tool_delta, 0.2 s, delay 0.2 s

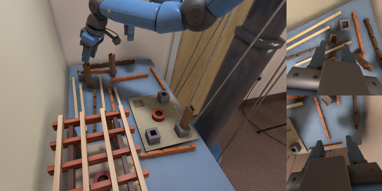R -42 317 755, 0 100 0, -29 0 96, 54. L -204 370 625, -34 94 11, 30 0 95, 40. Base. Camera 1299, 5 68 74, 100 -8 0

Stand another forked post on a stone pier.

R500500500 L499498535 B500500500
